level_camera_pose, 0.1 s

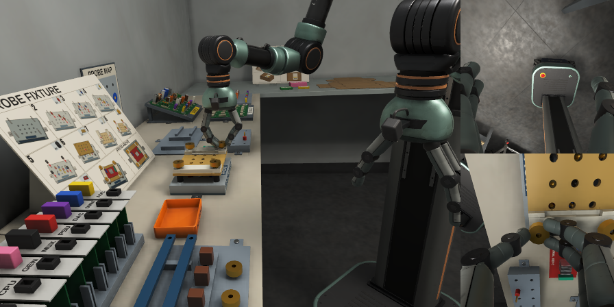R -36 264 818, 0 100 0, -100 0 6, 14, tips 0 -16 145, 12 15 146, -12 15 146. L 249 234 425, 0 100 0, -61 0 79, 126, tips 0 75 145, 12 -74 147, -12 -74 147. Base. Camera 348, -2 35 94, 100 5 0
R491566455500600500400500506014t500500500i500500500m500500500 L562558356500600500439500579126t500500500i500500500m500500500 B500500500

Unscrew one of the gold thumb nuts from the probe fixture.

R491566455500600500410500457000t500516492i500488495m500487494
